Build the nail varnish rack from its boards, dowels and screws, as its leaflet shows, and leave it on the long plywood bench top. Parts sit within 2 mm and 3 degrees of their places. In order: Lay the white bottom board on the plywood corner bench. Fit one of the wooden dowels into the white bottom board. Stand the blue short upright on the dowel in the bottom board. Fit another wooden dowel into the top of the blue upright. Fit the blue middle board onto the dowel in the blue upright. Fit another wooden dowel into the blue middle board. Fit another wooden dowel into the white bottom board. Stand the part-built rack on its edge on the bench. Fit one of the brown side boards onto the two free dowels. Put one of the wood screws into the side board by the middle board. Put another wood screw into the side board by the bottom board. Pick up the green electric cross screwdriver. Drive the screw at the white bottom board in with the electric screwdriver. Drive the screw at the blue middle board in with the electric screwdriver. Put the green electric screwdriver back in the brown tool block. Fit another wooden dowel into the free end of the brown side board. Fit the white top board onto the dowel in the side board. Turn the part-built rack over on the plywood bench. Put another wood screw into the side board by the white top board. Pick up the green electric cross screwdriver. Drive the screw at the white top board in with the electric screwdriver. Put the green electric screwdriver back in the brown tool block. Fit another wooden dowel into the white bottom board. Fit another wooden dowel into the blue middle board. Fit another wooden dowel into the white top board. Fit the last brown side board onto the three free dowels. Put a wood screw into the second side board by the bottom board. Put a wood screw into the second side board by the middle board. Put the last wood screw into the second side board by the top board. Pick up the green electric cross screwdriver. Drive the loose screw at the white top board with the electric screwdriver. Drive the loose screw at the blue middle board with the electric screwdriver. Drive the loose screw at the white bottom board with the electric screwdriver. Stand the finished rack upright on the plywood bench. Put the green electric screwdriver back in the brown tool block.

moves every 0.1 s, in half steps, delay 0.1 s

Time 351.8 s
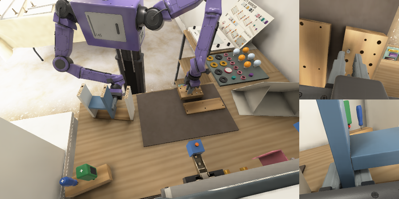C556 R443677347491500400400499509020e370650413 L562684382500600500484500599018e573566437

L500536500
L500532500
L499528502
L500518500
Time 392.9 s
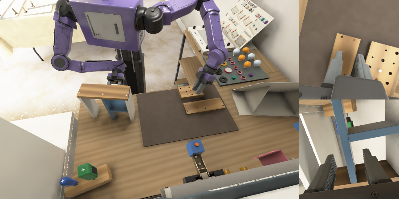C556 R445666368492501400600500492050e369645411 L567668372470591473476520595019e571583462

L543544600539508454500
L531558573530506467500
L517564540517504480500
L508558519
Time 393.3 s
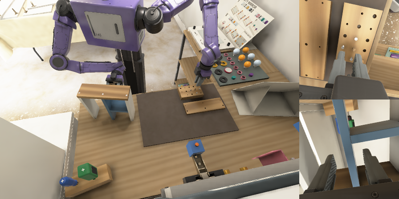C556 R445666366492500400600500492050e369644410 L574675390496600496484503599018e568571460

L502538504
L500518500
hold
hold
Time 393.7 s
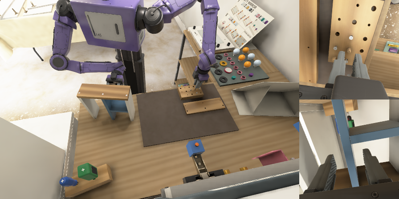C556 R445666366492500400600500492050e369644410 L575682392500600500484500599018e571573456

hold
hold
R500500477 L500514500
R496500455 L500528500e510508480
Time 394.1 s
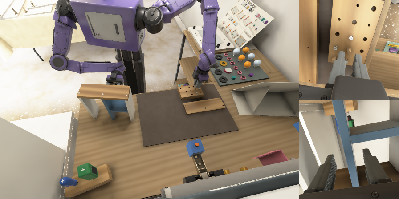C556 R445666366492500400600500492050e369644410 L575682392500600500484500599018e571573456

R493500430 L500536500
R493500420 L501536498
R491500421 L501532498
R493500432e501482486 L500528500
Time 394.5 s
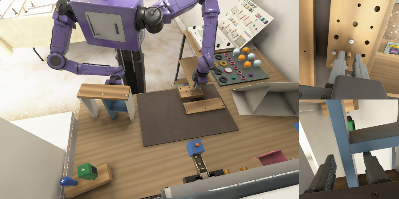C556 R444666354492500400600500492050e369640406 L575688392500600500484500599018e572574453

R494500458 L499518502
hold
R499500494500500500500
R498500499
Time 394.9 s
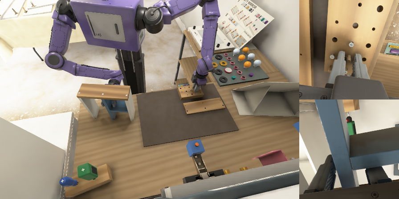C556 R443667347492500400600500492050e369637404 L575691392500600500484500599018e573576451

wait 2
R500500500500500500460 L500500500500500500482
R500500500500500500460
R500500500500500500460
R500500500500500500480
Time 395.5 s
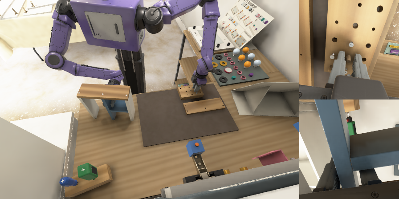C556 R443667347491500400600500491020e369637404 L575691392500600500484500599018e573576451

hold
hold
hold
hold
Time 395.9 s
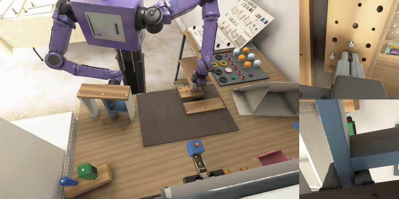C556 R443667347491500400600500491020e369637404 L575691392500600500484500599007e573576451

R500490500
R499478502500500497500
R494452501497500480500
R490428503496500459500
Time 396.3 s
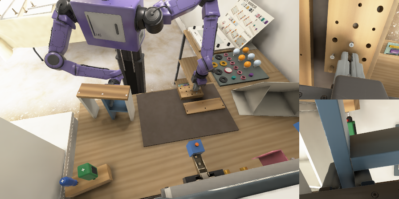C556 R443665347491500400600499491021e369637404 L575691392500600500484500599007e573576451

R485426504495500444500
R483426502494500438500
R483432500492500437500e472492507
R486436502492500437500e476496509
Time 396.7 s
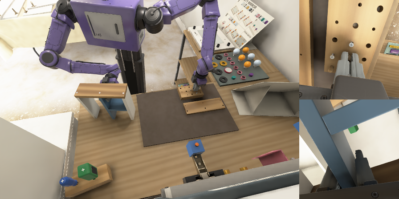C556 R441653348492500400595469492025e364634404 L575691392500600500484500599007e573576451

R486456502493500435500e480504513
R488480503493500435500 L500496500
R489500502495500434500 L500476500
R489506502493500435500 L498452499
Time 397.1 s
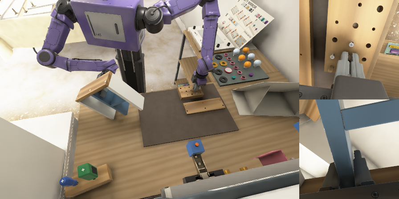C556 R439647348491500400577437493020e361633405 L575691392500600500484500599007e573576451

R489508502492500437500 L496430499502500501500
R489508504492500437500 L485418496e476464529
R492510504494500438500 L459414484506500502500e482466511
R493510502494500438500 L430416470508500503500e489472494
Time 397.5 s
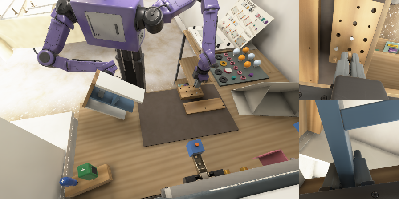C556 R437649348491500400548413496020e359636407 L574680391500600500484500599007e571572456

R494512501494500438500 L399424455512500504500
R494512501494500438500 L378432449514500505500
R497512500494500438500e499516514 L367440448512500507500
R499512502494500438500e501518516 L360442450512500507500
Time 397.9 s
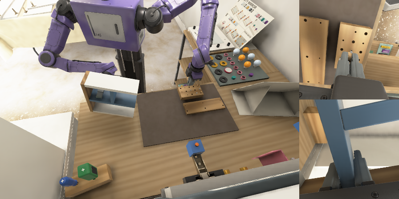C556 R436652348491500400514401499020e358638410 L558667384498600507484493599007e570569453

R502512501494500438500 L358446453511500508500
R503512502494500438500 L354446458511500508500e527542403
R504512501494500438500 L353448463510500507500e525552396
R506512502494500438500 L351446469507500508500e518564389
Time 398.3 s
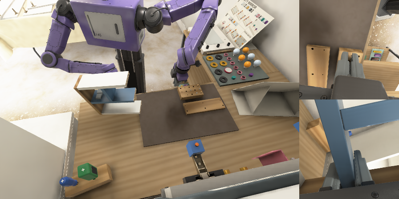C556 R436654348491500400477403502020e358641412 L534657376494599513485486598007e575574440

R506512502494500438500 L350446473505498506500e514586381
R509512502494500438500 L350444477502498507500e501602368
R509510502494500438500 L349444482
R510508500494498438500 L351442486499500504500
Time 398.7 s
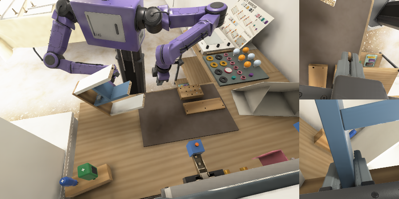C556 R437657348491500400444417505020e360643413 L510648371491598516485483597007e578587420

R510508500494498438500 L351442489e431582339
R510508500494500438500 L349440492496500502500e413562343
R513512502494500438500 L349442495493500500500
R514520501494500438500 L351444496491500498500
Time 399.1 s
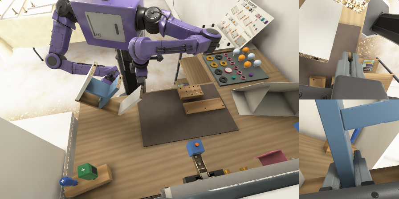C556 R439659347492500400418444507020e361645414 L485639368490598515485483597007e568602394

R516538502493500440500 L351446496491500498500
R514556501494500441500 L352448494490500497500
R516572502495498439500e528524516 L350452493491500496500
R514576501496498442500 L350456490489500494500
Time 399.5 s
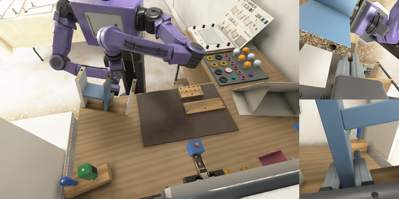C556 R442666347491500400403478509020e365648415 L460630367492599510485489598007e546603371

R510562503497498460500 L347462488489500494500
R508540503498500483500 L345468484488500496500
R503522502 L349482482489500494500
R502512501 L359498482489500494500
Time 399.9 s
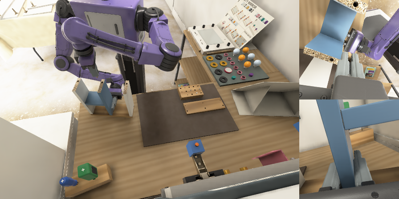C556 R443676347492500400400500508020e369651417 L434623364497600505484495599007e519596360

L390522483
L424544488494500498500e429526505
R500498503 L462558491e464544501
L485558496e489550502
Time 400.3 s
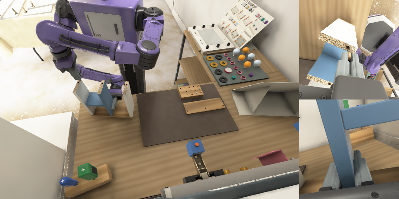C556 R443678347491500400400501509020e370652417 L416627361500600500484500599007e498593359

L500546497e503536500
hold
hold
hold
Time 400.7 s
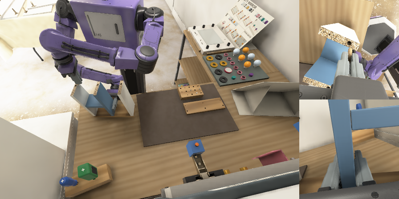C556 R443679347492500400400503508022e370652418 L415633361500600500484500599007e496598359

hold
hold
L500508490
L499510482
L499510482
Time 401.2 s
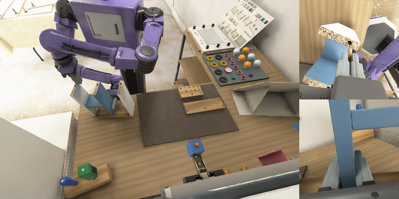C556 R443678347492501400400504508022e370652417 L415633361500600500484500599007e496599359

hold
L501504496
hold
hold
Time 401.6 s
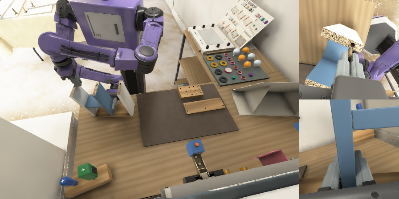C556 R443678347492501400400503508022e369651417 L415634358501600500484500599007e496599360

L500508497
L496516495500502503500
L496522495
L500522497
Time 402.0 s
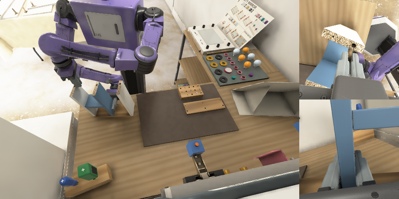C556 R443678347492501400400503508023e369651417 L414635358500600500484500599007e496599360

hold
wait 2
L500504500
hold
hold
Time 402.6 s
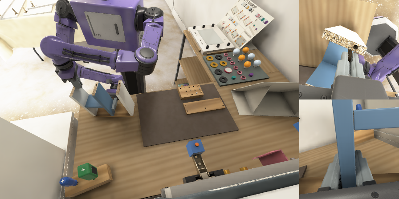C556 R443678347492500400400503508023e369652417 L414637358500600500484500599007e496601360

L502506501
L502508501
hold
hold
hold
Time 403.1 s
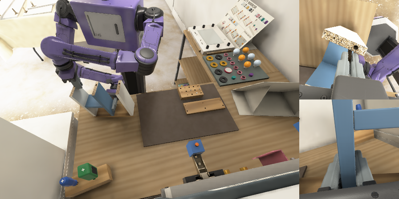C556 R443678347492500400400504508023e369652417 L414638358500600500484500599007e496601360

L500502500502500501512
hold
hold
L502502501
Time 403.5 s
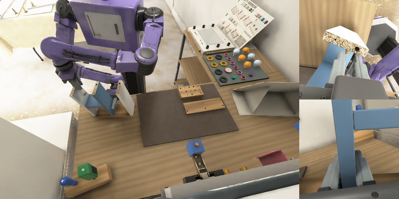C556 R443678347491500400400503509023e370652417 L414638357500600500484500599018e496601360

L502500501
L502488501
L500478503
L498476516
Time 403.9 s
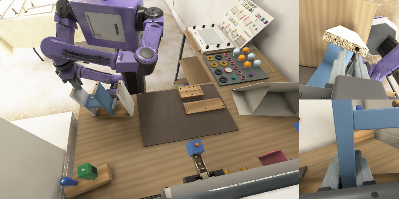C556 R443678347491500400400503509023e370652417 L414637357500600500484500599018e496601360

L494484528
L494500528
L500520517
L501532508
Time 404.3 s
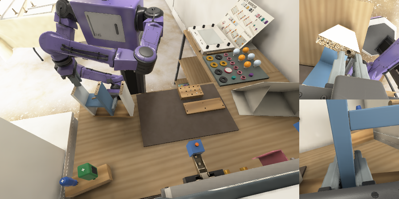C556 R443678348491499400400503509022e370652418 L414635361500600500484500599018e495600360

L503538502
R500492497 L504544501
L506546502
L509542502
